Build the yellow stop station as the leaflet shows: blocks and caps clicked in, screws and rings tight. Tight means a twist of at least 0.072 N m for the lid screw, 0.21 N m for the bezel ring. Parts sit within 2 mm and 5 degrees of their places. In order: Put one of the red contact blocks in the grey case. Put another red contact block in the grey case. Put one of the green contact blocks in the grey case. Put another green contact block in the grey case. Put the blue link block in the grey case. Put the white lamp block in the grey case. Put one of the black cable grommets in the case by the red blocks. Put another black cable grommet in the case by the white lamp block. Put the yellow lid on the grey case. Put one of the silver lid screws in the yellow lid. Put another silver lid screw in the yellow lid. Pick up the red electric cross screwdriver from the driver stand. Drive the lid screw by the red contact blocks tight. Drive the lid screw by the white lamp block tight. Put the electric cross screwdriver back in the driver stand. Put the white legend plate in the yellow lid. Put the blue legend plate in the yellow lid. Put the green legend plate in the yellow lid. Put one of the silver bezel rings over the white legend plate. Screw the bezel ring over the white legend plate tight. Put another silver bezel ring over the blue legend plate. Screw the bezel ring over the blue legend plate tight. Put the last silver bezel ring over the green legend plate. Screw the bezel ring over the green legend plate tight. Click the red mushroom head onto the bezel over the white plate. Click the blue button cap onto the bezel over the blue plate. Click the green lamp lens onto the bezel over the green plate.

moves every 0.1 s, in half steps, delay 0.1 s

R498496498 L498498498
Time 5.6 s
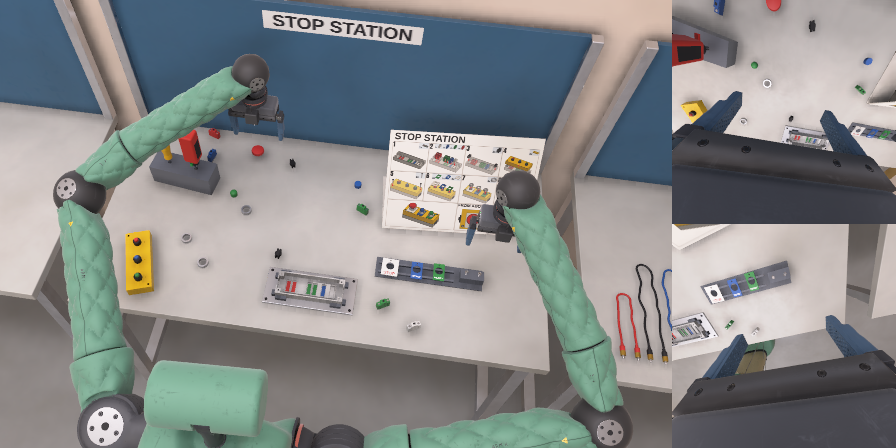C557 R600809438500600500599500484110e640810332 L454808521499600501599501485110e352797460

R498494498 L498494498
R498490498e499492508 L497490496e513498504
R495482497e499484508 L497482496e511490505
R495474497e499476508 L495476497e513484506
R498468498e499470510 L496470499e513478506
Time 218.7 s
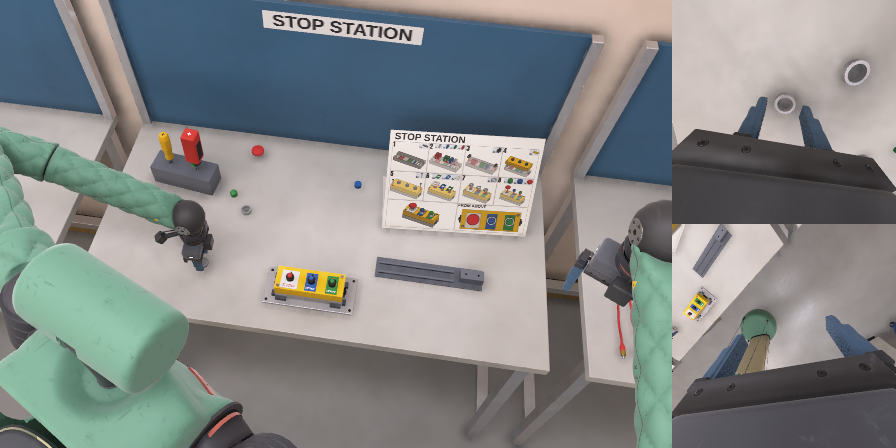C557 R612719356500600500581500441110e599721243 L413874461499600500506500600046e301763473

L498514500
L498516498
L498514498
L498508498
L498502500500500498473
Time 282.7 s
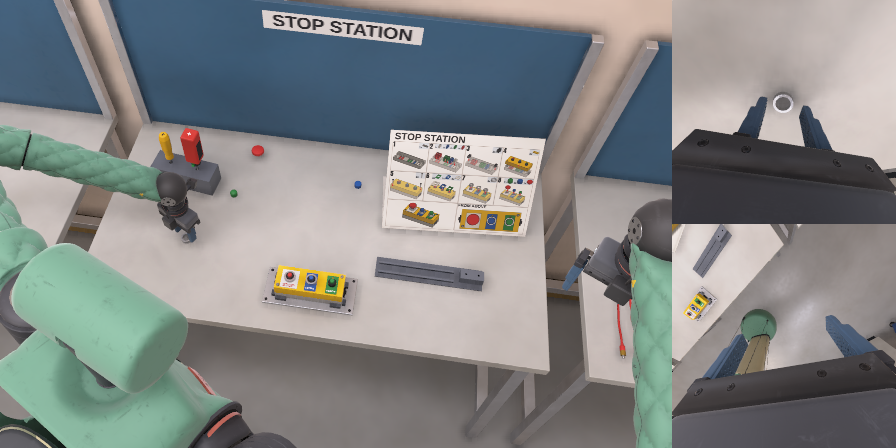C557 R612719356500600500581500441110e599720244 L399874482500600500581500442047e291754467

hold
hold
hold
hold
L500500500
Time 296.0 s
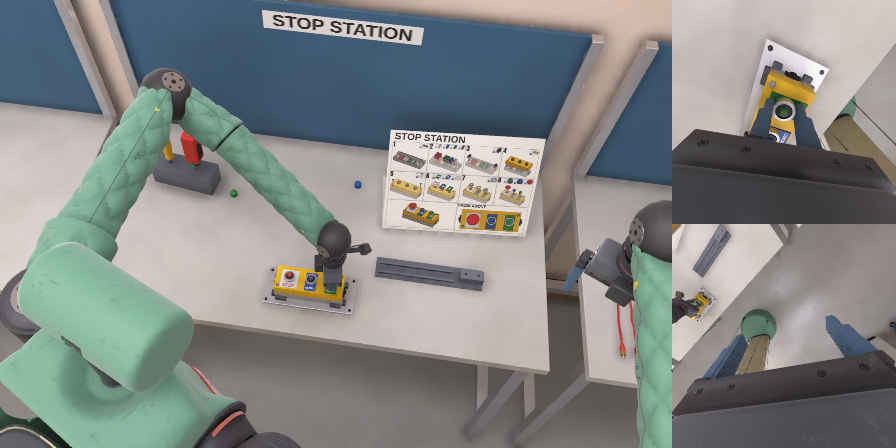C557 R612720356500600500581500441110e599720243 L504861439501600501489501401029e408745494

hold
L498496500
hold
hold
hold
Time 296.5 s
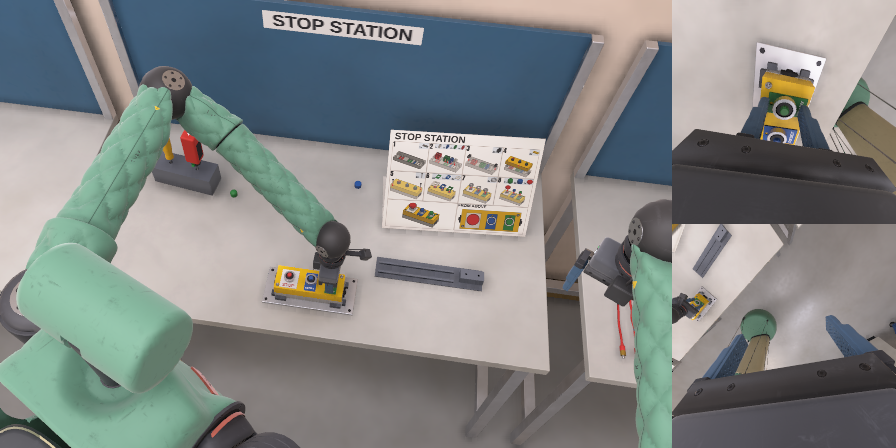C557 R612719356500600500581500441110e599720243 L504861439500600501484501401042e408745494

hold
hold
hold
L498498500500454500500
L498498500500408500500
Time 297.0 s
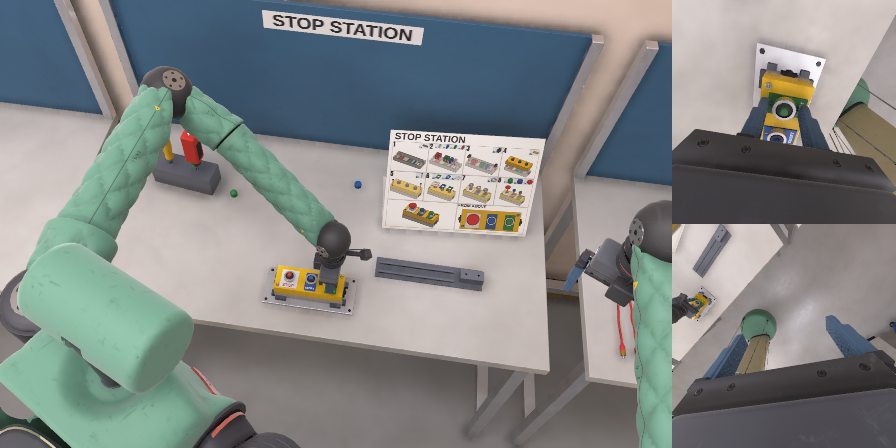C557 R612719356500600500581500441110e599720243 L504861439500600501497501400042e408746494

L498498500500392500500e498528500
L498498500500392498500
L498498498500392498500
L496498499500390500500e494530501
L496496499500390500500
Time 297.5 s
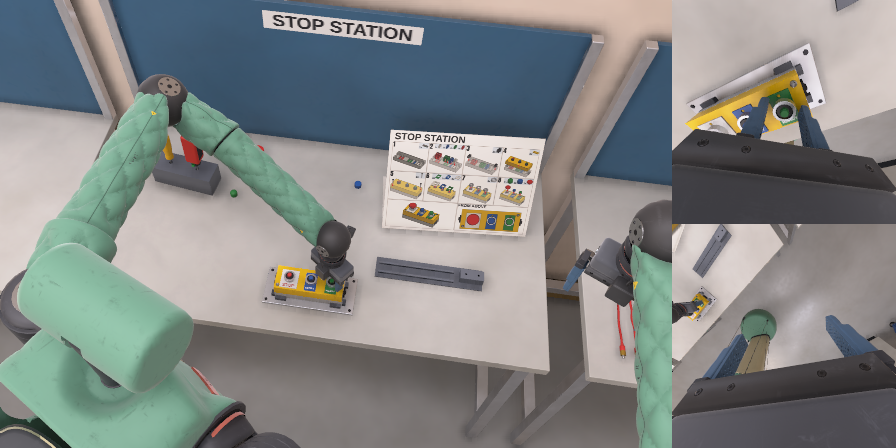C557 R612719356500600500581500441110e599720243 L504861439500600501584501445042e404753495

L498496498500392500500
L498498498500392500500e498530498
L498498500500392500500
L498498500500390500500
L496500499500390500500e494532499
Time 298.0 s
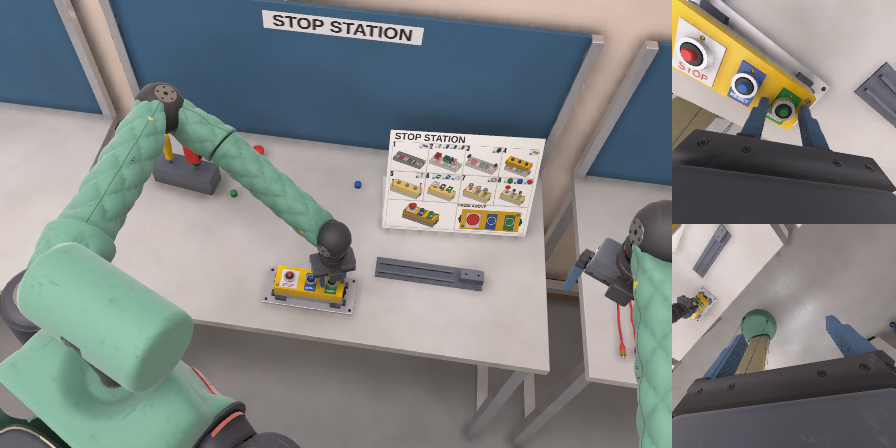C557 R612720356500600500581500441110e599720243 L504861439499600500590501543042e400760495

L498496498500390498500
L498496500500392500500
L496498501500392500500e495530497
L496498499502394500500
L498498498502392500500
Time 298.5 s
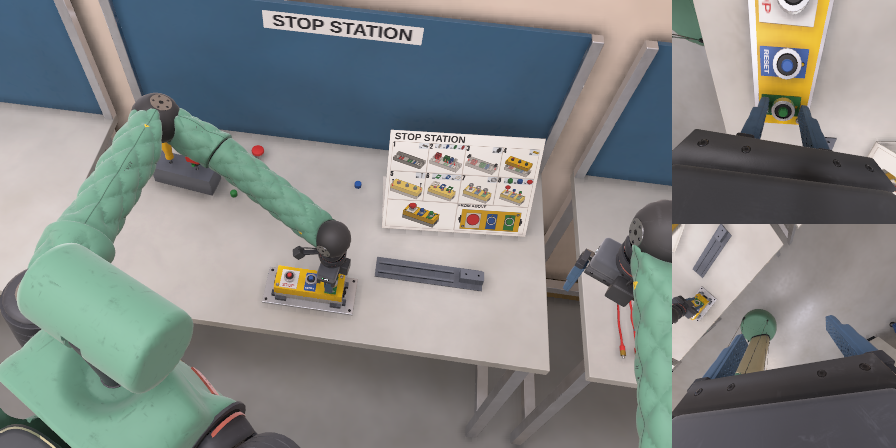C557 R612719356500600500581500441110e599720243 L504861439500600499509501600042e397767494

L498498498500390500500e495538495
L498498500500392500500
L498498500500394500500e497532494
L498498500500392500500
L496496499500390500500
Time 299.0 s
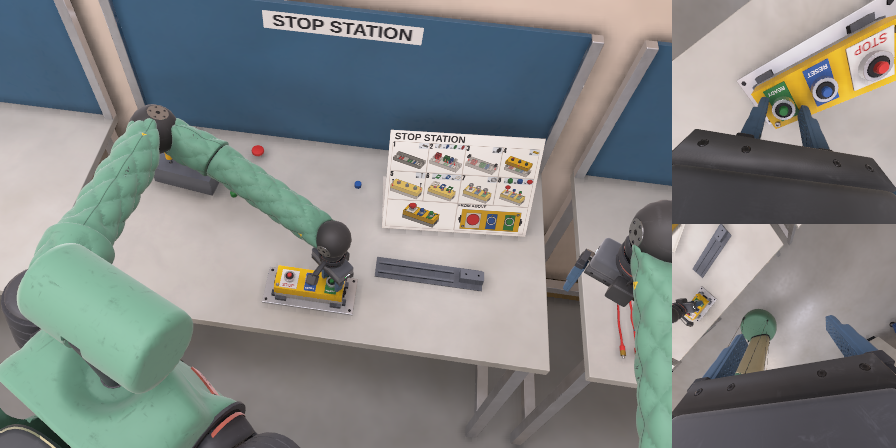C557 R612719356500600500581500441110e599720243 L504861439500600499419501559042e394777493

L496496499500394500500e497534492
L498498498500390500500
L498498500500394500500
L498498500500402500477e499534490
L498498498502438500500
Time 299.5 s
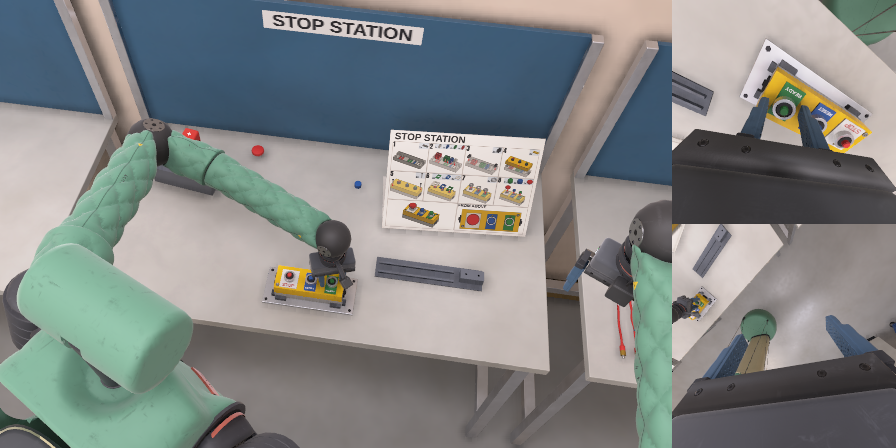C557 R612719356500600500581500441110e599720243 L504861439501600499407500464042e390786491

L498498498502476500500
hold
hold
hold
hold
L496498499500546500500
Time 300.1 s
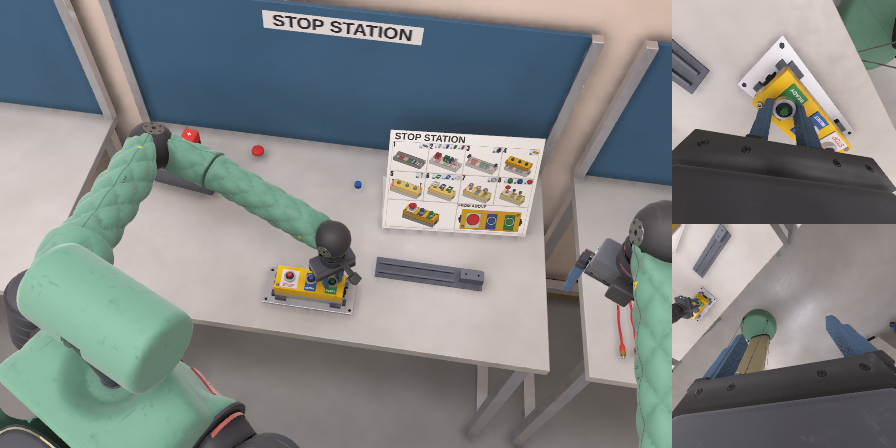C557 R612719356500600500581500441110e599720243 L504861439501600500411501454029e390787491

L496498499500592500500
L496498499500608500500e519466507
L496498499500610500500
L496498499500608500500e521466505
L496498499500610500500
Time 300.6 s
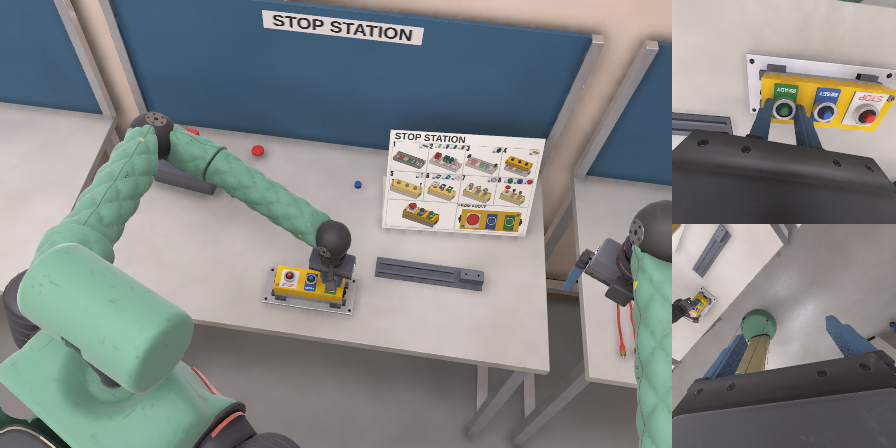C557 R612719356500600500581500441110e599720243 L504861439500600499411501546029e393778493

L494498499500608500500
L494498501500608500500e519472503
L494498501500610500500
L494498501500606500500e519468503
L494498499500610500500
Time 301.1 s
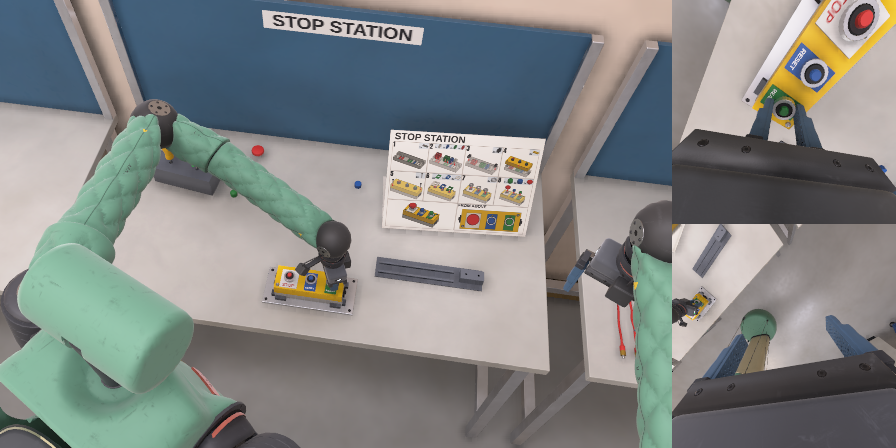C557 R612720356500600500581500441110e599720243 L505861439500600499493501600029e396769494

L494498501500608500500
L496498501500608500500e520472501
L496498501500608502500
L496498501500610502500
L496498501500610500500e520474499
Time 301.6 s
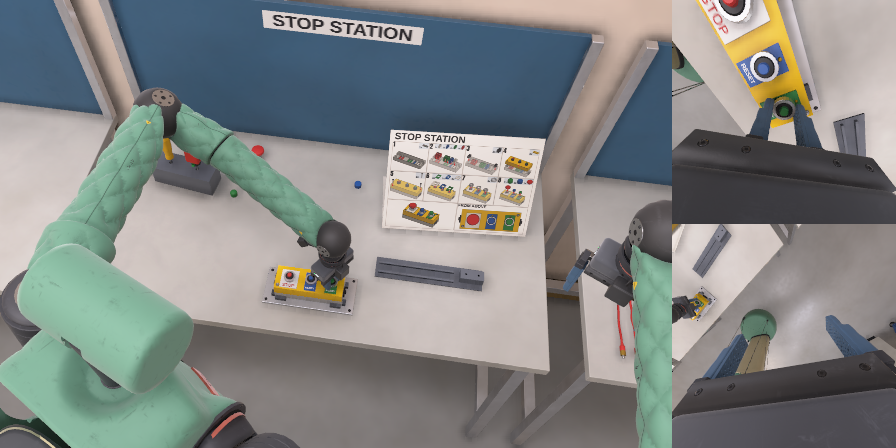C557 R612719356500600500581500441110e599720243 L504861439499600500582501557029e400761495

L496498501500608500500
L496496501502608500500
L496498501502610500500
L496498501500610500500e524474497
L496498501500608500500
